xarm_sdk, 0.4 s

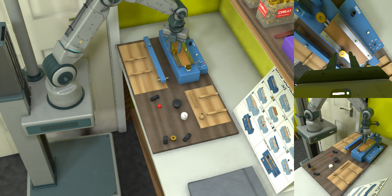R 583 168 114, -1 0 -100, 84 -54 -1, 36. Camera 217 -1179 1383, 11 64 -76, 98 -17 0
arm.set_servo_cartesian([582.5, 167.9, 114.0, -179.7, 0.2, 57.5])
arm.set_gripper_position(281)

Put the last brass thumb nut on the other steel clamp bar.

arm.set_servo_cartesian([563.7, 88.6, 126.5, -180.1, 0.2, 76.4])
